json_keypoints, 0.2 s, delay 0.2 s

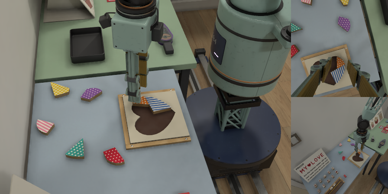R 490 328 873, -1 1 -100, -42 -91 0, 53. Base. Camera 586 990 1511, -12 -69 -71, -99 17 1
{"arm": {"points": [491.0, 327.4, 992.7, 505.8, 361.3, 872.8, 474.8, 294.8, 872.6]}, "base": [0.0, 0.0, 0.000]}

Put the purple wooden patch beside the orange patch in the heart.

{"arm": {"points": [559.5, 295.1, 995.9, 555.2, 331.3, 875.9, 563.9, 258.5, 876.0]}, "base": [-0.1, 0.2, 0.000]}
